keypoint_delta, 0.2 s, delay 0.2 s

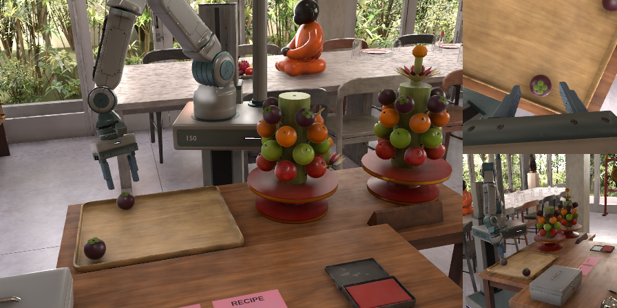R -307 501 1093, 18 96 -21, -76 0 -65, 64. Base. Camera 590, -1 37 93, 100 2 0

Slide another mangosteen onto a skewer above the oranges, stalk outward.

R499553499500500501501500500 B500500500
